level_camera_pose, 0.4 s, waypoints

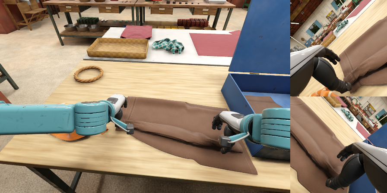R 239 402 249, 0 100 0, 10 0 99, 70, tips 15 4 124, 21 89 125, 4 89 125. L -90 413 353, 3 97 24, -11 25 -96, 70, tips 15 -4 124, 21 -90 125, 4 -89 125. Base. Head 0 42. Camera 480, 0 67 74, 100 0 0
R560600312500600500510500599070t500500500i500500500m500500500 L478603338503597524489525404070t500500500i500500500m500500500 B500500500 E500500

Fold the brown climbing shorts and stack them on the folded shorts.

R558569324500600500521500598070 L462574347503600508471509405070i500499500m499499500 E500501
